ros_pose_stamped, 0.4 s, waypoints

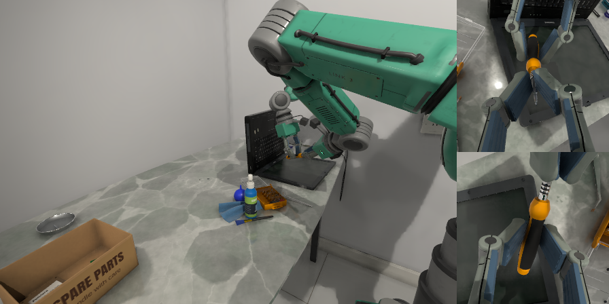R 505 -63 127, -36 -1 -93, 30 95 -12, 16. L 449 -40 153, 78 -36 -51, -9 -88 47, 5. Base. Camera 109 681 416, 68 -66 -31, -70 -71 -5
right_pose: {position: {x: 0.5045, y: -0.0632, z: 0.1275}, orientation: {x: -0.159, y: -0.970, z: 0.034, w: 0.181}}
right_gripper: {position: 0.0161}
left_pose: {position: {x: 0.4487, y: -0.0397, z: 0.1528}, orientation: {x: 0.866, y: 0.066, z: 0.434, w: 0.240}}
left_gripper: {position: 0.0047}
base: {forward: 0.0000, left: 0.0000, turn_left: 0.000}

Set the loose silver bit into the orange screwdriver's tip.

right_pose: {position: {x: 0.5042, y: -0.0631, z: 0.1278}, orientation: {x: -0.159, y: -0.970, z: 0.034, w: 0.181}}
right_gripper: {position: 0.0000}
left_pose: {position: {x: 0.4511, y: -0.0405, z: 0.1527}, orientation: {x: 0.888, y: 0.051, z: 0.388, w: 0.241}}
left_gripper: {position: 0.0049}
base: {forward: -0.0001, left: 0.0000, turn_left: 0.000}
